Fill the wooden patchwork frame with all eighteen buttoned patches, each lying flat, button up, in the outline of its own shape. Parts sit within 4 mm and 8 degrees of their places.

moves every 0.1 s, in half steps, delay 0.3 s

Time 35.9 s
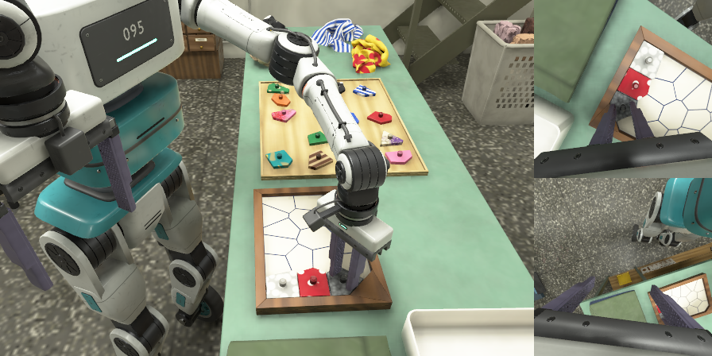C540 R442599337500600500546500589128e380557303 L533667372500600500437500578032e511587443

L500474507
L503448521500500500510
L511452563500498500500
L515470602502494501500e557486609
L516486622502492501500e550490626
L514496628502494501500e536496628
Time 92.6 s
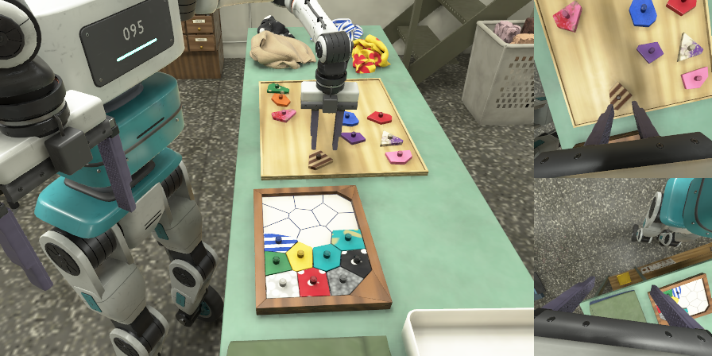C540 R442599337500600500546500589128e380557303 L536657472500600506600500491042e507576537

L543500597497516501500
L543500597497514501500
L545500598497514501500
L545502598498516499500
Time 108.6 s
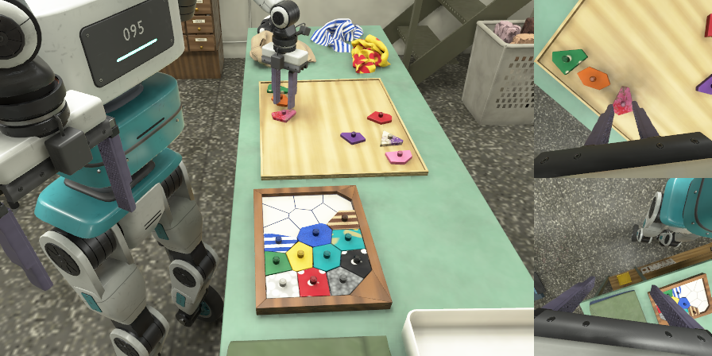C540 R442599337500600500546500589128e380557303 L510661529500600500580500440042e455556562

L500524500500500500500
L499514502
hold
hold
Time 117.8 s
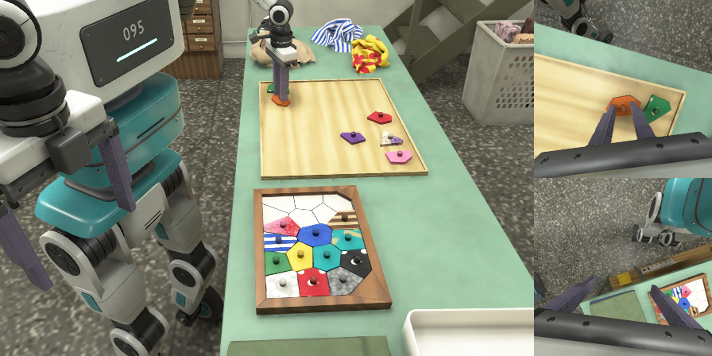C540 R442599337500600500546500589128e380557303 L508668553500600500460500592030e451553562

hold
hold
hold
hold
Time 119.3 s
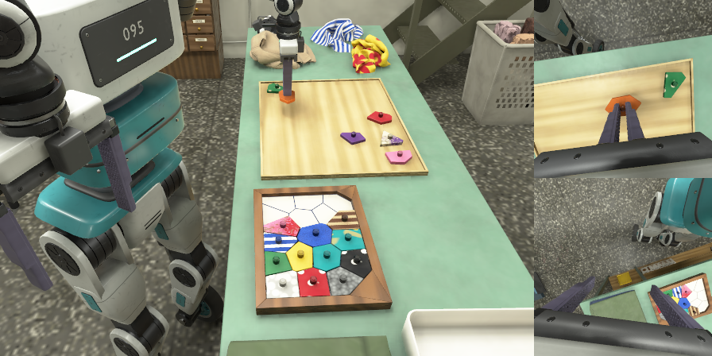C540 R442599337500600500546500589128e380557303 L514655528500600501514499599013e458555562

L527502385498572499500
L527502385498572499500
L525500384500572500500
L527498385500572500500
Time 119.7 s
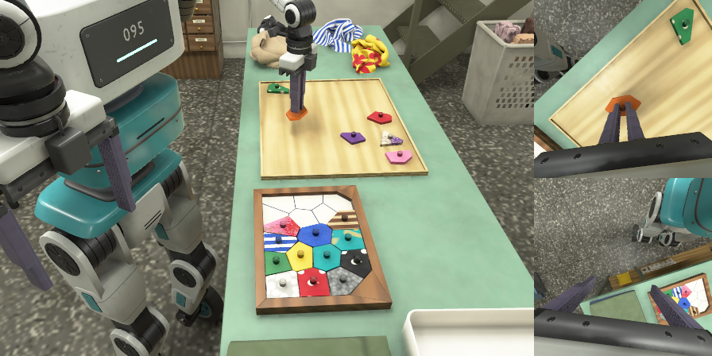C540 R442599337500600500546500589128e380557303 L520655503500600500564500577013e479563558

L526500387498572499500
L526500387498572499500e584536419
L527500385498572499500
L527500385498572499500
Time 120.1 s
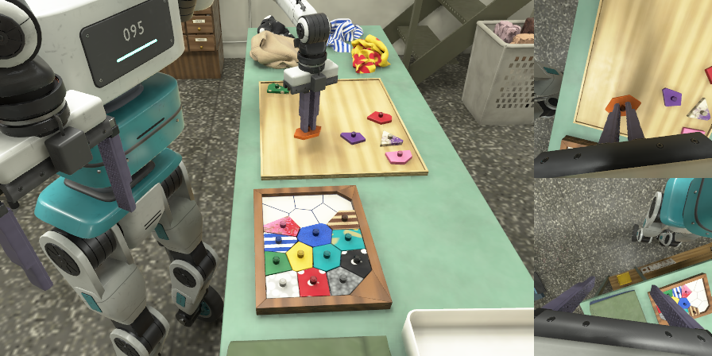C540 R442599337500600500546500589128e380557303 L527655475500600500597500525013e500575544

L524502386498572499500
L526502387499572497500
L524514390499570497500
L523526399498564499500
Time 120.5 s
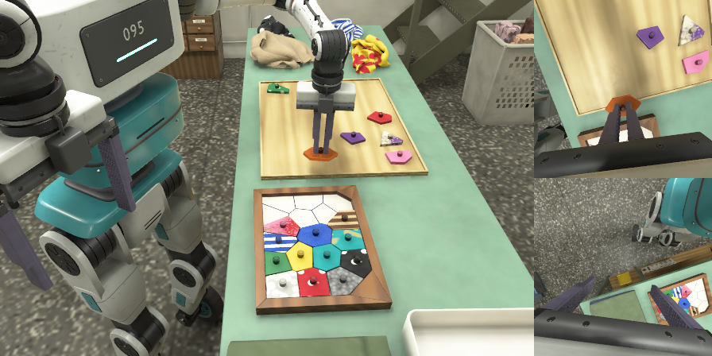C540 R442599337500600500546500589128e380557303 L532655453499600500597501477013e516581523

L516538434498544499500
L509542470498520499500e505512467
L502528489498506499500
L501508498
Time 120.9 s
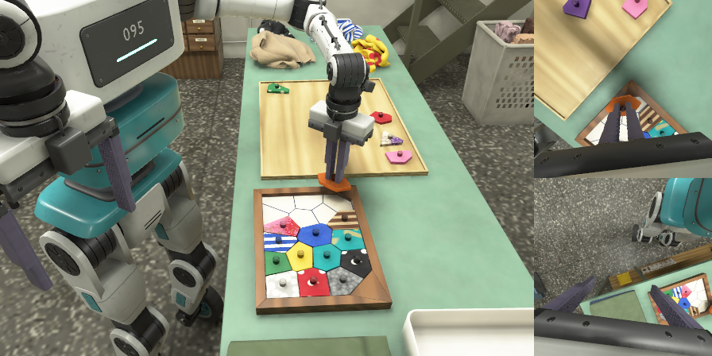C540 R442599337500600500546500589128e380557303 L537659430499600500574501433013e523586503

hold
hold
hold
L500502500500502500500
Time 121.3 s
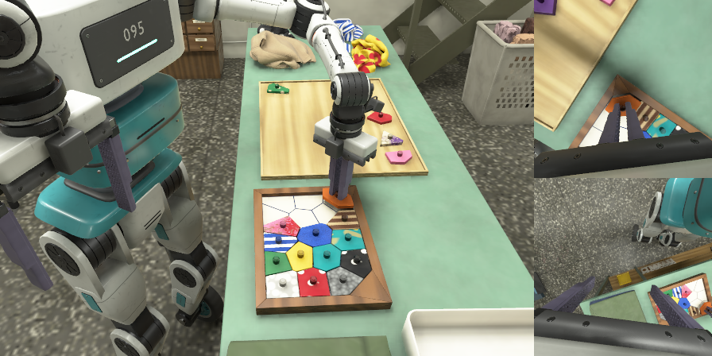C540 R442599337500600500546500589128e380557303 L538663428500600500570500429013e523587502

L503506499
L503510499
L500512500
L502512501500502500500
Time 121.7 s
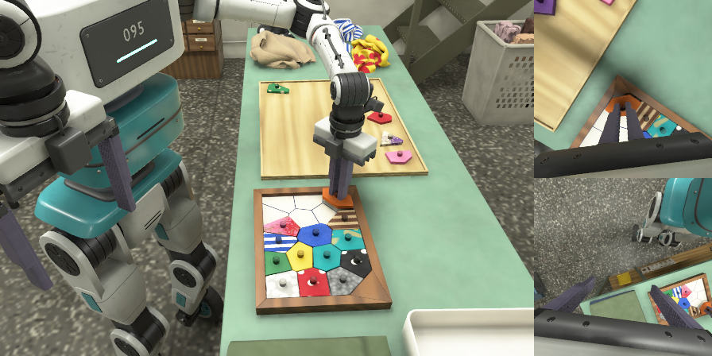C540 R442599337500600500546500589128e380557303 L538664428500600500570500428013e523587501

L504512501
L504508501
hold
hold
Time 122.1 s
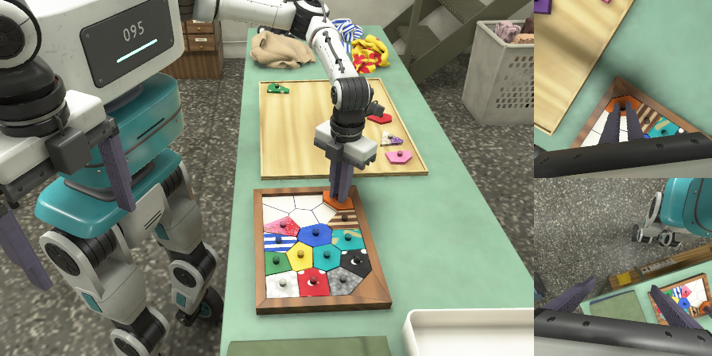C540 R442599337500600500546500589128e380557303 L538667428500600500569500428013e523588501

L500502500500500500519
hold
hold
hold
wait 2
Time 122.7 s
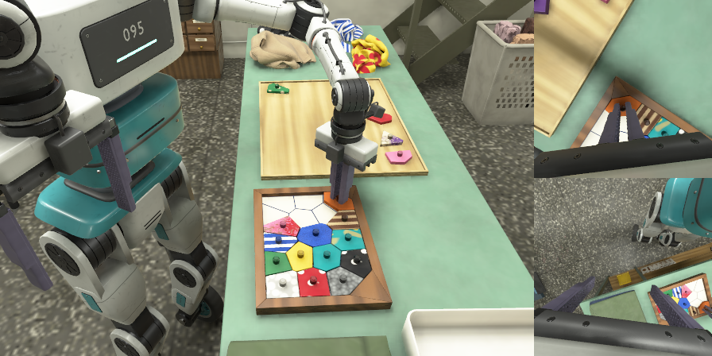C540 R442599337500600500546500589128e380557303 L539667428500600500569500428032e523588501

L502474504
L504452515500500500510
L514452543
L521466575
L527482591
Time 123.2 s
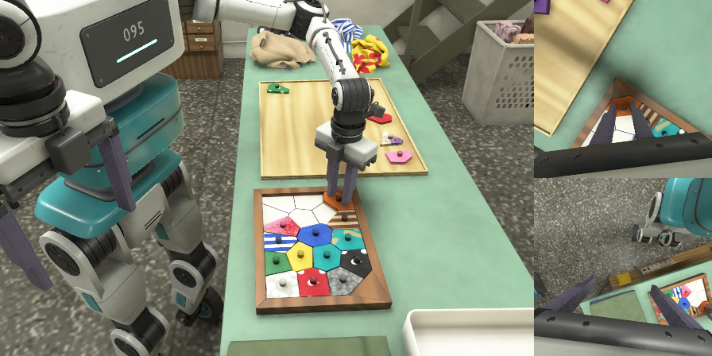C540 R442599337500600500546500589128e380557303 L539663429500600500569500428032e523586503

L528494597
L528500597502498501500
L528500594e469480564
L528500594e468480558
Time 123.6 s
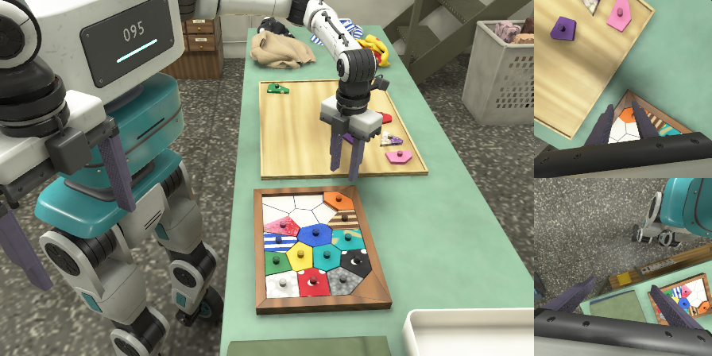C540 R442599337500600500546500589128e380557303 L544657445500600500569499428042e518582519

L528500597e463482557
L528500597500498500500e464482553
L528500597
L530504595
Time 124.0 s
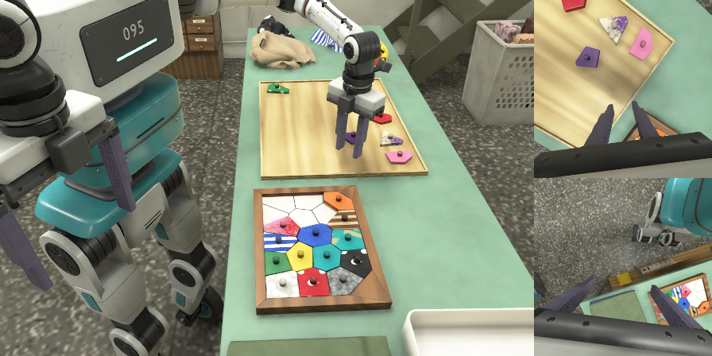C540 R442599337500600500546500589128e380556303 L550657469500600500570500428042e511578532

L527508591
L521518572
L513526548
L508518524
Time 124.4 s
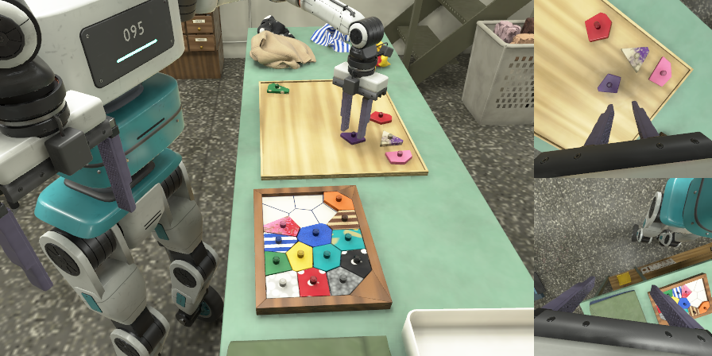C540 R442599337500600500546500589128e380557303 L557658490500600499570500429042e503575541

hold
L500500500
hold
hold
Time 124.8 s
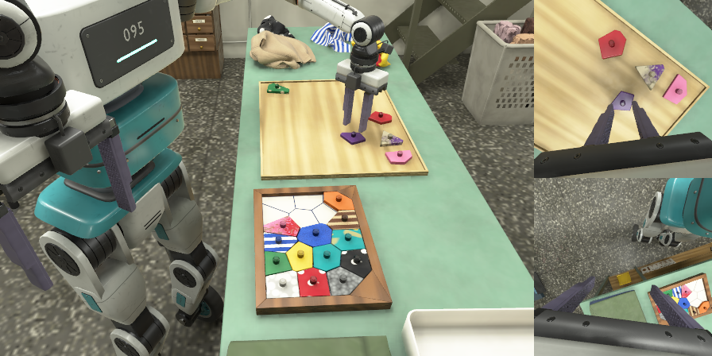C540 R442599337500600500546500589128e380557303 L558662497500600500570500429042e502575543

hold
L501516498
L501530498500498500488
L500534500
L500526500
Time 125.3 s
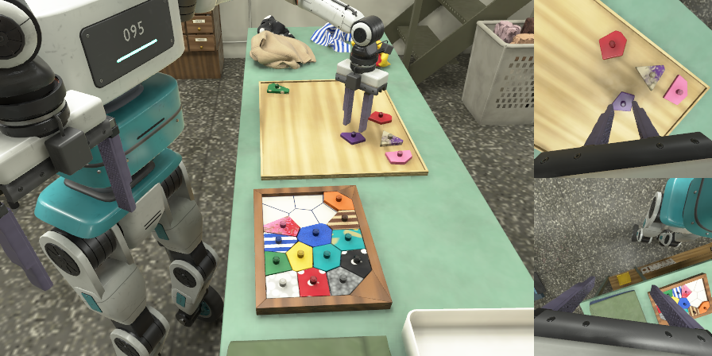C540 R442599337500600500546500589128e380557303 L558663497500600500570500429042e502576542

L500514500
hold
hold
L500500500500500500470
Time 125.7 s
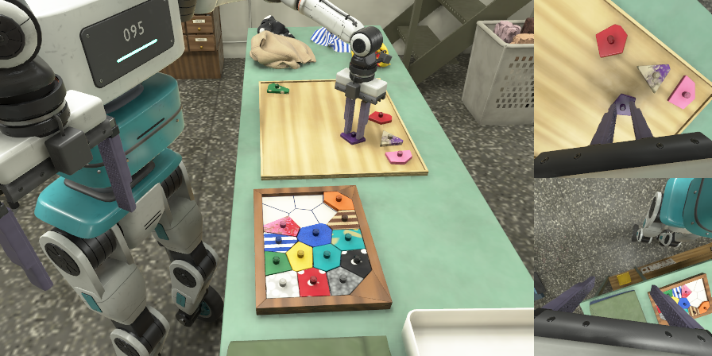C540 R442599337500600500546500589128e380557303 L558668497500600500571500430030e503577541

hold
hold
hold
hold
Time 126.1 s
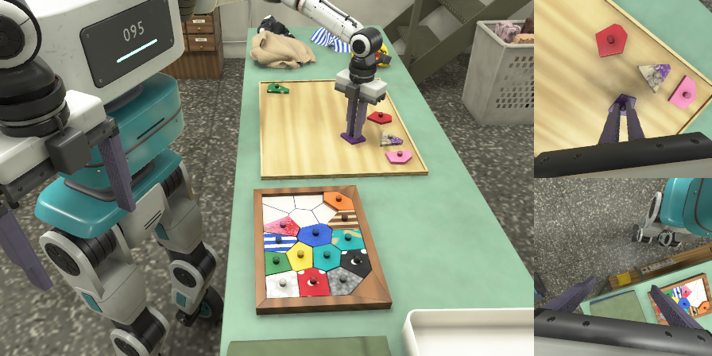C540 R442599337500600500546500589128e380557303 L558668497500600500571500430013e503577541

hold
L499472497
L497446491500494500500
L485438461500472500500
L471446429500448500500
L465464409502436501500
L460486403501430503500e536504462
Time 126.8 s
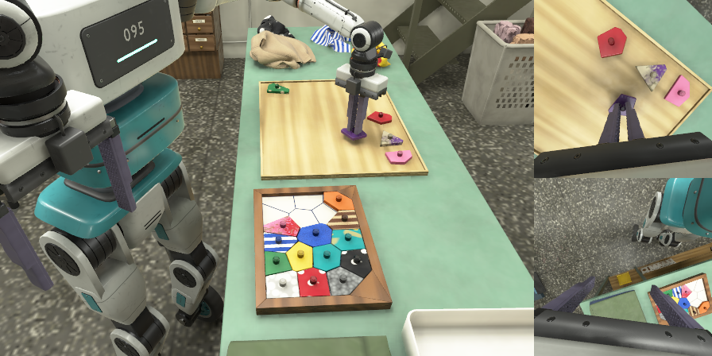C540 R442599337500600500546500589128e380557303 L557659493500600500577499437013e502575542

L459498400499428502500e538506455
L461500401500428500500e535518452
L461500401500426500500e538524441
L459502400499426502500e536518440
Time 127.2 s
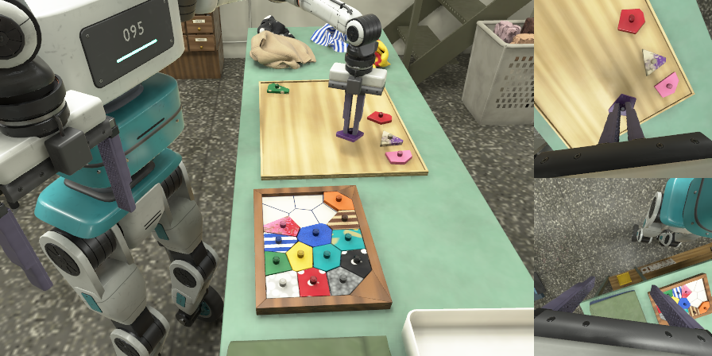C540 R442599337500600500546500589128e380557303 L549655472500600500598500482013e509576535

L460500398497428501500
L461500401498428499500
L461502401500428500500
L461504401499428502500
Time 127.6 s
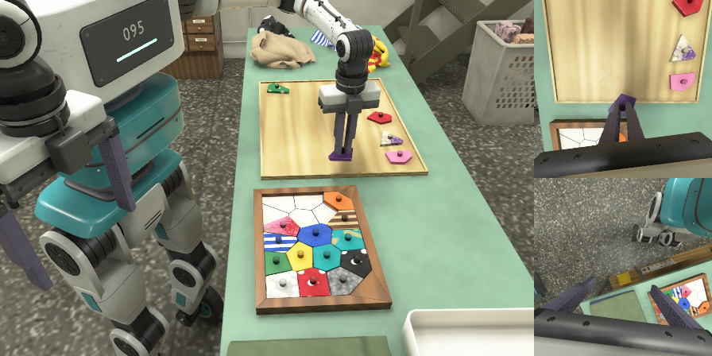C540 R442599337500600500546500589128e380557303 L541655450500600500593500536013e517581521

L462514404499430502500
L465528413498436499500
L477538441498456499500
L490540472498478499500e499516473
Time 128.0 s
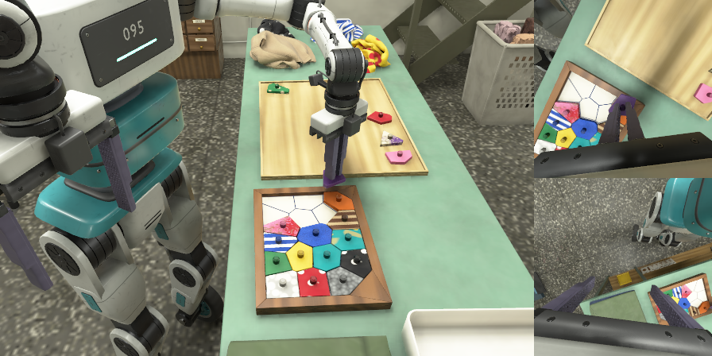C540 R442599337500600500546500589128e380557303 L533655431500600500566500575013e523587503

L497526491
hold
L499502502499500502500
L499500502500498500500
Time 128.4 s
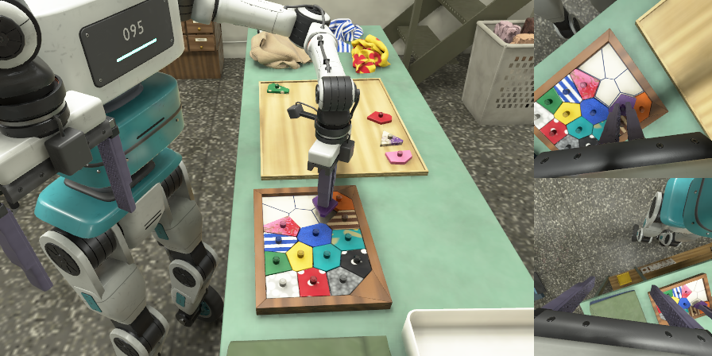C540 R442599337500600500546500589128e380557303 L529663420500600500543500590013e523591495

L500500500
hold
hold
L502506501
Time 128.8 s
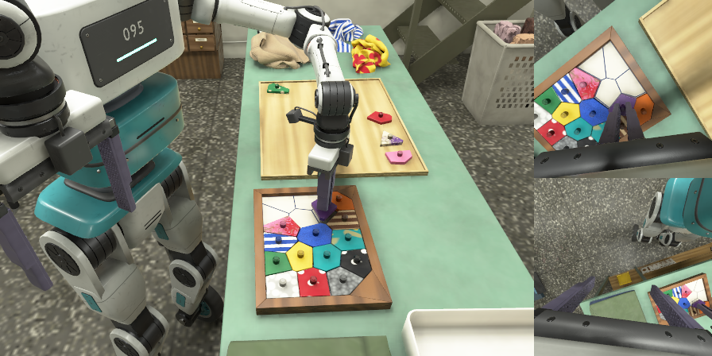C540 R442599337500600500546500589128e380557303 L529664420500600500542500591013e523591495

L503514499
L504516498
L504514498
hold
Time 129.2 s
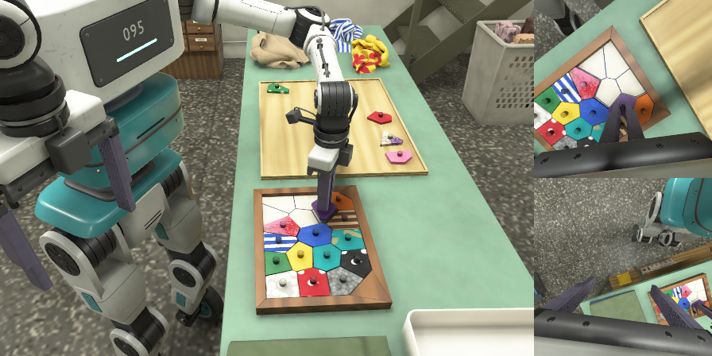C540 R442599337500600500546500589128e380557303 L529665420500600500542500591013e523592495

L501502498
hold
L500500500
L500500500500500500519
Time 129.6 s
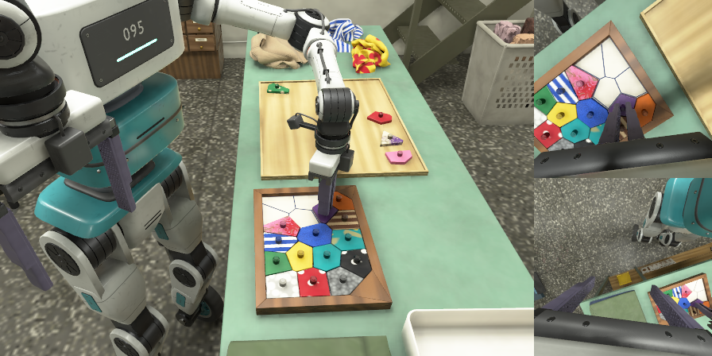C540 R442599337500600500546500589128e380557303 L530667419500600500543500591013e523592494

hold
hold
hold
hold
hold
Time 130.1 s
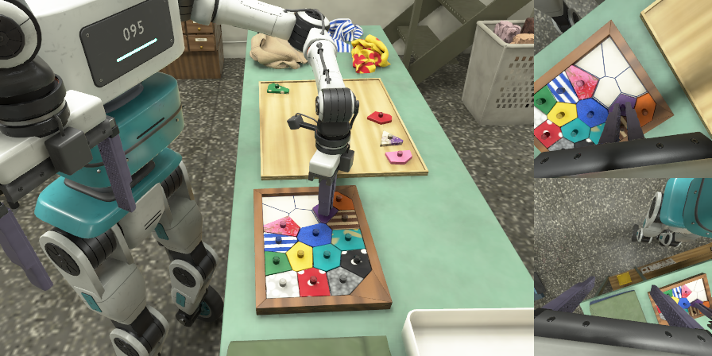C540 R442599337500600500546500589128e380557303 L530667419500600500543500590032e523592494

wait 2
L504474508
L512448518500500500510
L533450544500498500500
L553470572
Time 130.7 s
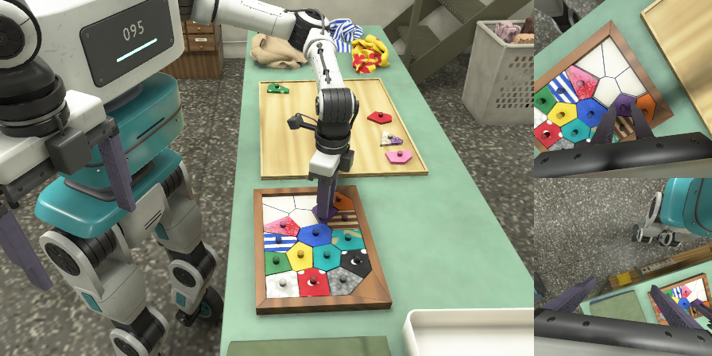C540 R442599337500600500546500589128e380557303 L530663420500600500543500591032e523591495

L564486584502498501500
L567494587
L566500588500496500500e484480562
L566500588
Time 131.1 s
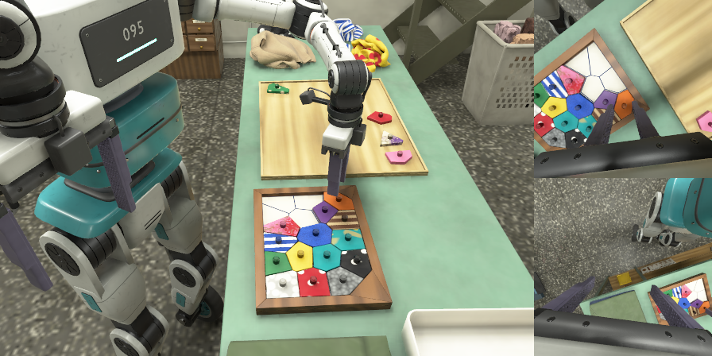C540 R442599337500600500546500589128e380557303 L540657434500600500541500591042e522587506

L566500588500498500500
L564502587500498500500
L566500588501496498500
L564500587
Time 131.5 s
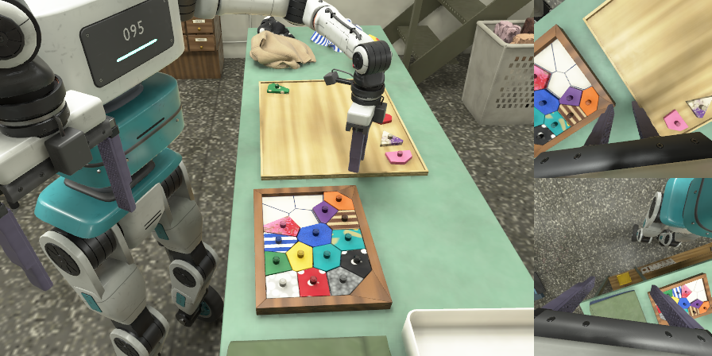C540 R442599337500600500546500589128e380557303 L554657453500600500540501592042e518583519

L564500587500498500500
L566500588500498500500
L566502588503496499500e501490503
L562508583e502492497
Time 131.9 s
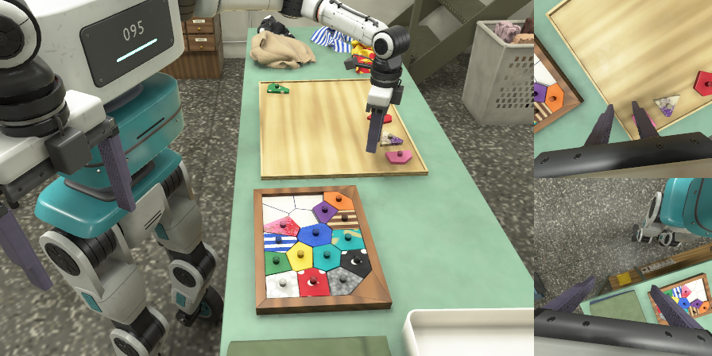C540 R442599337500600500546500589128e380557303 L568657472500600499538501593042e515582525

L552518566501498498500
L536528546
L518520524
L505506506
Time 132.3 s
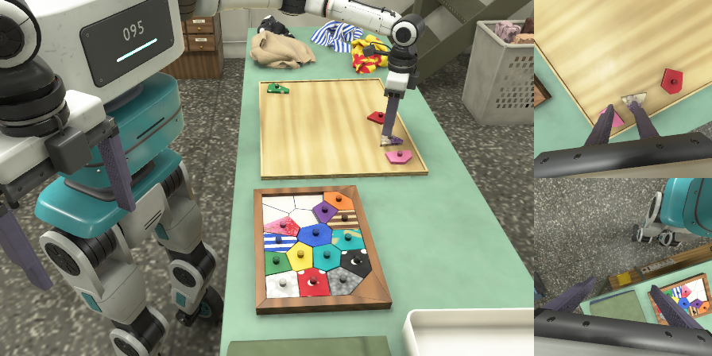C540 R442599337500600500546500589128e380557303 L581659490499600500536501593042e516581524

hold
hold
L501516498
L501530498500500500488
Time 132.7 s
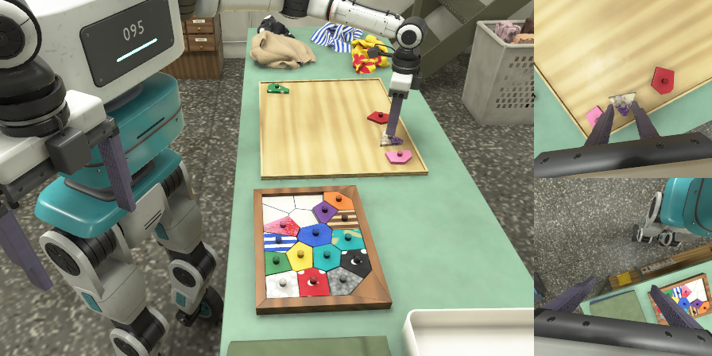C540 R442599337500600500546500589128e380557303 L584662493500600500536500593042e516582523

L500532500
L500526500
L499514497
hold
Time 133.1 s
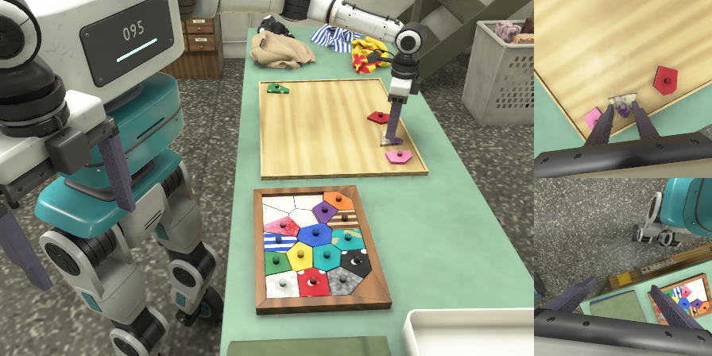C540 R442599337500600500546500589128e380557303 L584666493499600500536500593039e516584522

L499500502
L501500503500500500470
hold
hold
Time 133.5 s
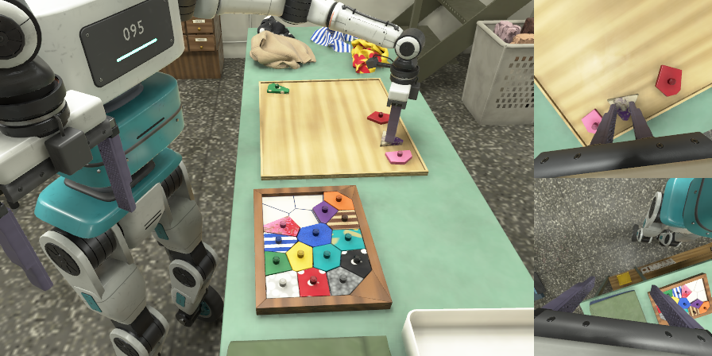C540 R442599337500600500546500589128e380557303 L584668493500600500536500593030e516585521

hold
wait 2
L497470498
L490442490500498500500
L465436469500494500500
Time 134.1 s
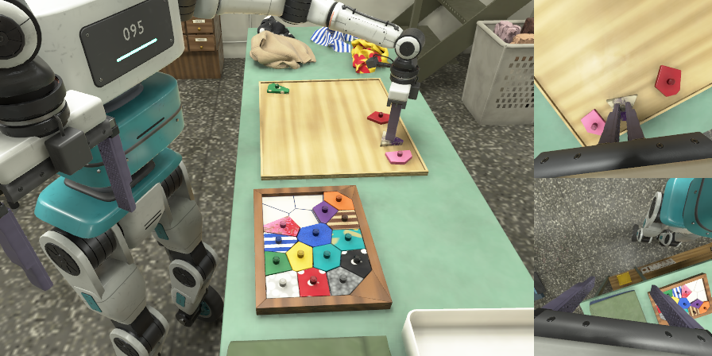C540 R442599337500600500546500589128e380557303 L584668493500600500536500593013e516585521

L440448450500492500500
L425470437500492500500e486484527
L417488429499490502500
L415498425499490504500
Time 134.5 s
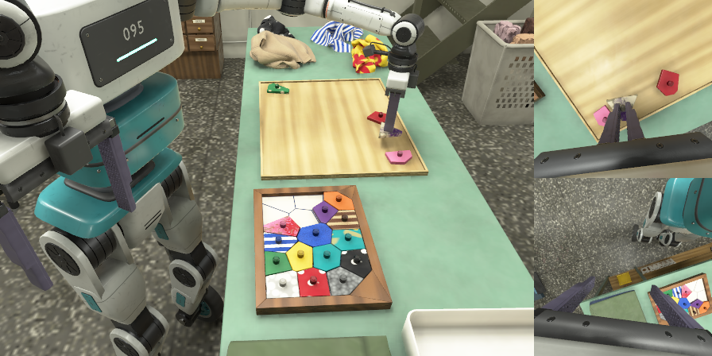C540 R442599337500600500546500589128e380557303 L577656487501600500532499595013e514580528

L412502426499490504500
L414502424499490502500
L415500425499490502500
L415500425499490502500e513508477
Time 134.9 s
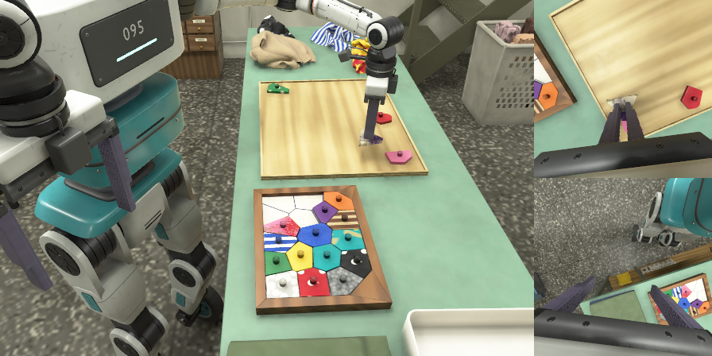C540 R442599337500600500546500589128e380557303 L556655469500600501524499597013e512580530

L415500425499490502500e516506472
L417500427499490502500
L416502428499490502500
L416502428500490500500
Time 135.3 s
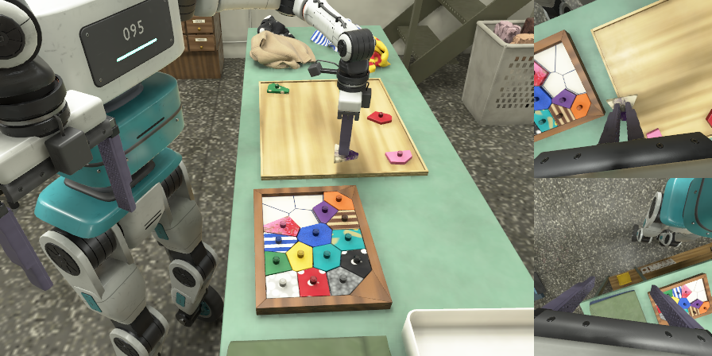C540 R442599337500600500546500589128e380557303 L538654452501600500517500599013e515582525

L416500428500490500500
L414500427499490502500
L417504427499490502500e518522420
L419514428499490502500e512526414
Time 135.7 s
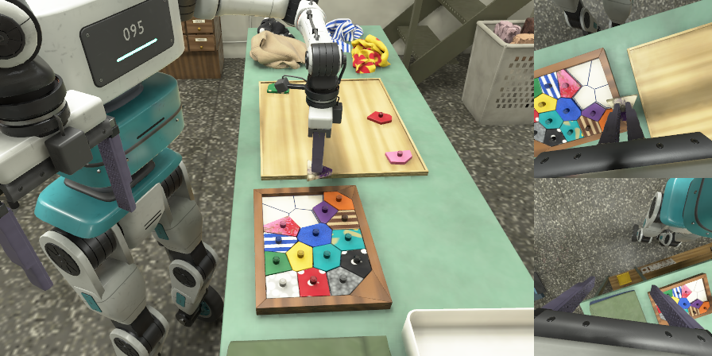C540 R442599337500600500546500589128e380557303 L522655439501600500510500599013e519586513

L424524434500490500500e506530417
L446536456
L472542476499496502500
L491530492
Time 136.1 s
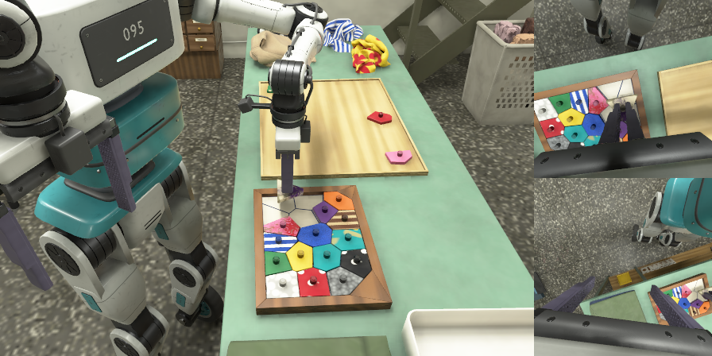C540 R442599337500600500546500589128e380557303 L504658423500600501503499600013e522592495

hold
L500500500
hold
hold
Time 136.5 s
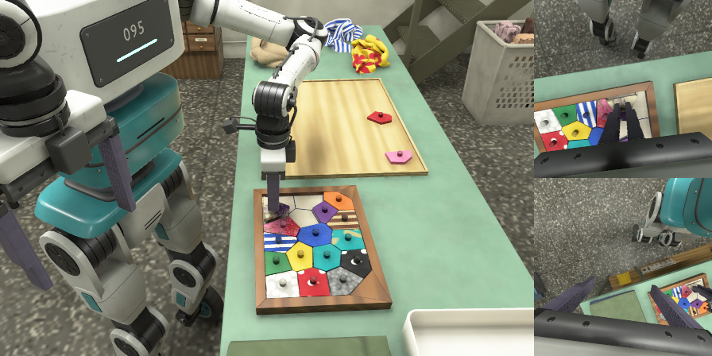C540 R442599337500600500546500589128e380557303 L500663420500600500501500600013e521596492

L501508498
L501514498500502500500
L498516499
L495514497
hold
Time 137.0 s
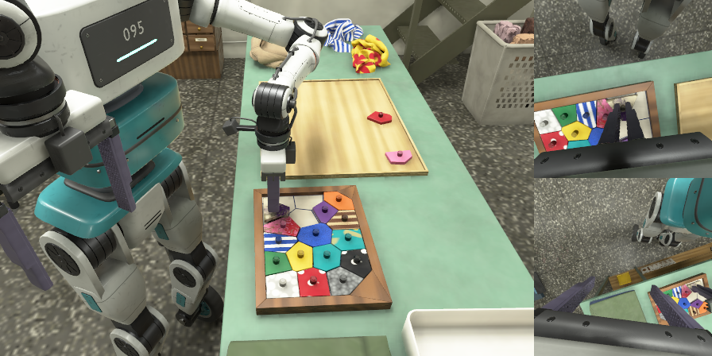C540 R442599337500600500546500589128e380557303 L500665420500600500502500600013e521597492

hold
L500500500
hold
L500500500500500500519
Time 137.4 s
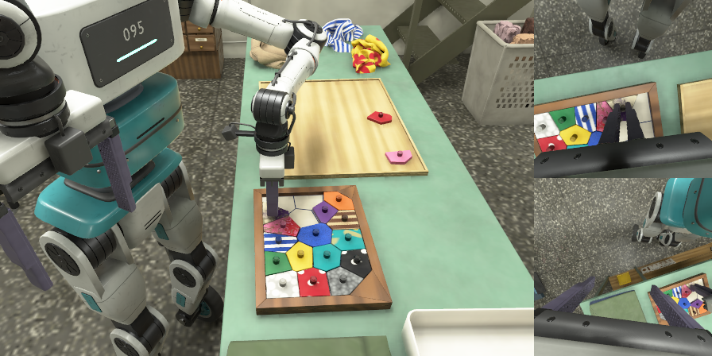C540 R442599337500600500546500589128e380557303 L500667419500600500502500600013e521598491

hold
hold
hold
hold
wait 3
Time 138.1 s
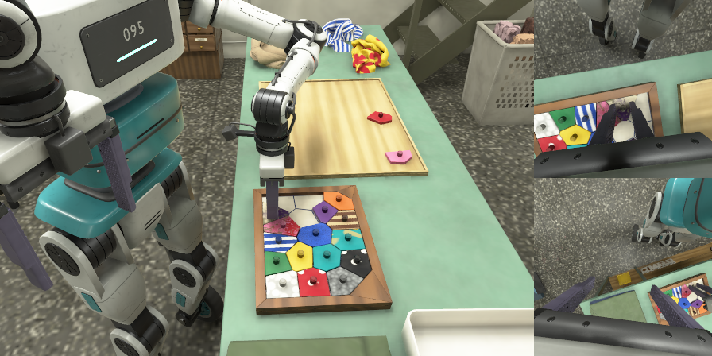C540 R442599337500600500546500589128e380557303 L500667419500600500502500600032e521598491

L501474506
L505450518500500500510
L518454556
L529470592
L529484614
L527494620e466458629
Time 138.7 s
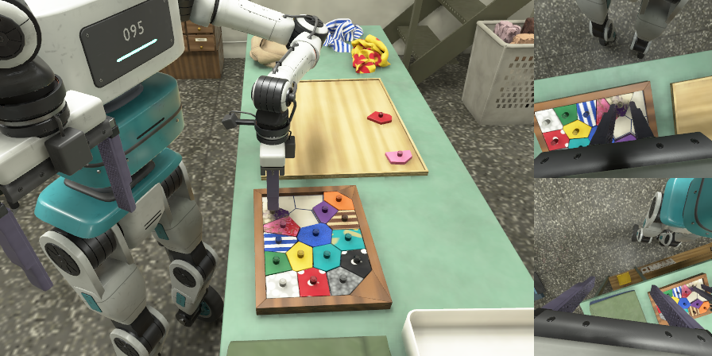C540 R442599337500600500546500589128e380557303 L501659425500600500502500600041e522594497

L526500622
L524500621500498500500
L522500621
L519500622
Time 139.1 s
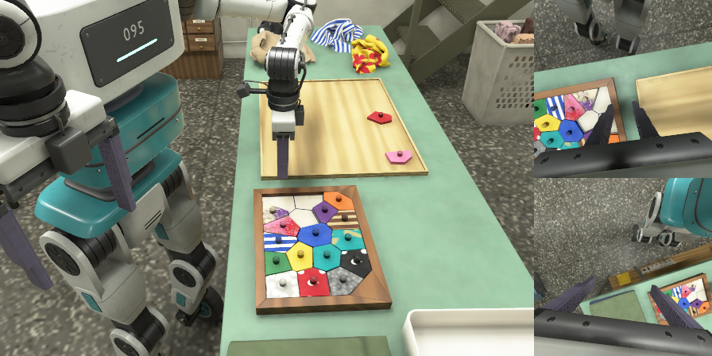C540 R442599337500600500546500589128e380557303 L508657454500600500502500600042e514585525

L516500622
L512500624
L509500625
L508500624
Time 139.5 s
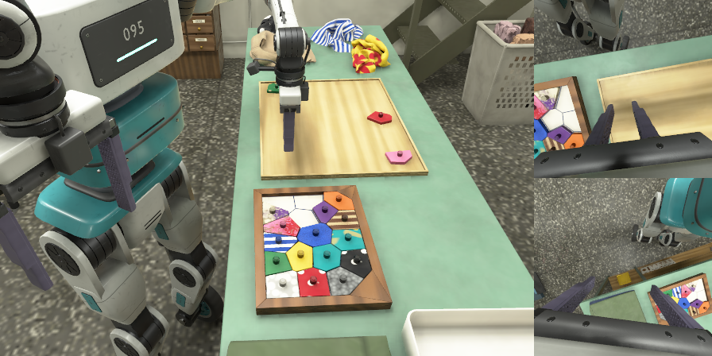C540 R442599337500600500546500589128e380557303 L511657477500600499501501600042e494573549

L505500624e403444533
L502500625e407452524
L499500623
L496500623
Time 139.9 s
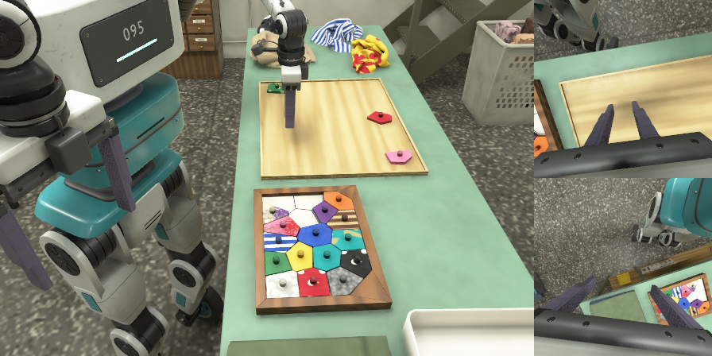C540 R442599337500600500546500589128e380557303 L513657504500600499501501600042e472558559

L493500624
L491500624e445478499
L486500624e450490500
L484500622
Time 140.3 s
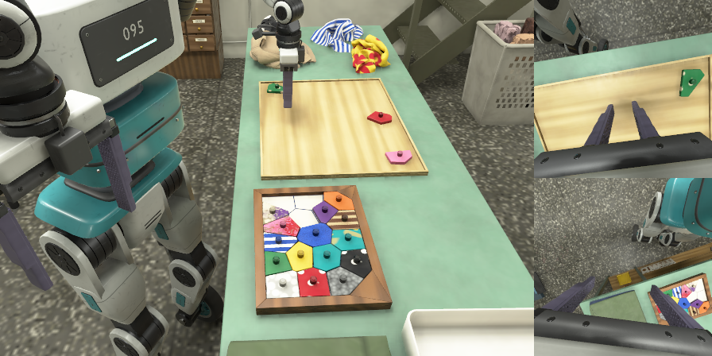C540 R442599337500600500546500589128e380557303 L512657535500600499501501600042e456549561

L484502620
L481508613
L485518586
L488526557
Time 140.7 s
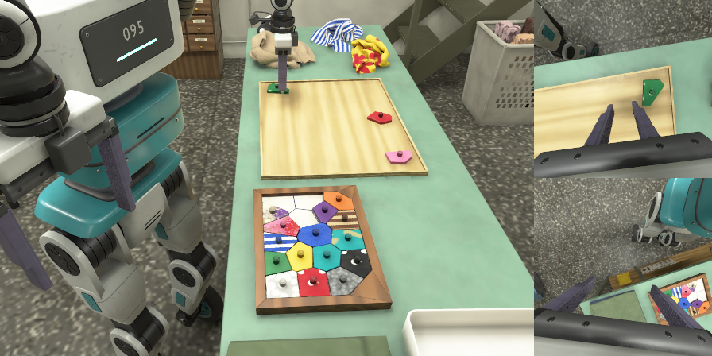C540 R442599337500600500546500589128e380557303 L509657558500600499501501600042e446548561

L494520527503500499500
hold
hold
hold
